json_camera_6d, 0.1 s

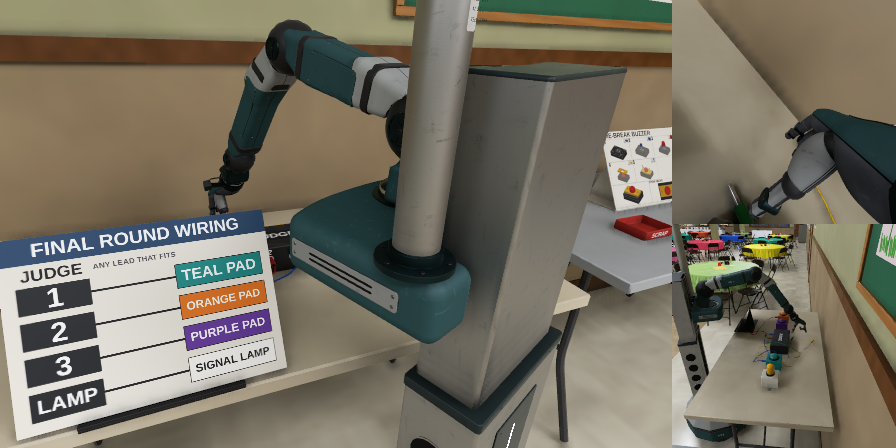R -332 -5 1224, -5 93 35, -60 -31 74, 69, tips 15 -12 123, 15 101 125, 6 43 74. Base. Camera 583, 4 -91 -41
{"arm": {"position": [-0.332, -0.005, 1.224], "rotation": [-0.801, 0.178, -0.571, -0.596, -0.309, 0.741], "gripper": 0.069, "thumb": [0.015, -0.012, 0.123], "index": [0.015, 0.101, 0.125], "middle": [0.006, 0.043, 0.074]}, "base": [0.000, 0.000, 0.000]}

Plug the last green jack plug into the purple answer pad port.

{"arm": {"position": [-0.332, 0.001, 1.233], "rotation": [-0.820, 0.142, -0.555, -0.565, -0.365, 0.740], "gripper": 0.070, "thumb": [0.015, -0.012, 0.123], "index": [0.015, 0.106, 0.123], "middle": [0.006, 0.043, 0.074]}, "base": [0.000, 0.000, 0.000]}
